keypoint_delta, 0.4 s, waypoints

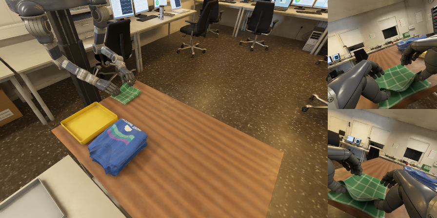R -325 672 899, 59 81 3, 69 -48 -55, 48, tips 15 15 124, 21 78 125, 4 78 125, -13 79 122, -28 81 110. L -267 672 983, 10 81 -58, -68 48 55, 48, tips 14 -15 125, 21 -78 125, 4 -78 125, -13 -79 122, -28 -80 110. Base. Camera 1514, 1 68 73, 100 -1 0

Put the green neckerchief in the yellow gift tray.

R477499519502501499507494495t500498500i500503500m500503500r500503500l500503500 L480500517502500498507492494t501503500i500497500m500498500r500498500l500497499 B500500500
